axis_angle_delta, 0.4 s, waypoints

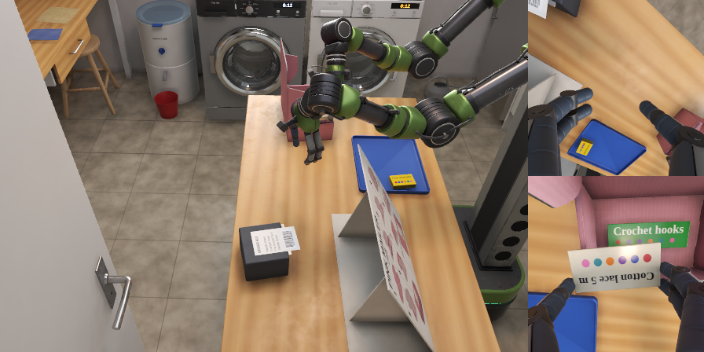R 637 17 108, 11 2 -99, 17 -99 0, 105, tips 0 -61 145, 12 62 147, -12 61 147. L 726 338 185, 0 0 -100, 50 -87 0, 60, tips 0 39 145, 12 -37 146, -12 -38 146. Base. Camera 794 1318 1025, 3 -72 -69, -100 -4 0

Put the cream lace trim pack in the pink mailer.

right position: 5.2 -6.2 -4.5; rotation: 0.09 -0.07 -0.99 2.9; gripper: 9.0; thumb: 0.0 0.7 0.1; index: 0.0 -0.4 0.1; middle: 0.0 -0.6 0.1
left position: 0.0 0.0 0.0; gripper: 6.0; thumb: 0.0 0.0 0.1; index: 0.0 0.0 0.0; middle: 0.0 0.0 0.0
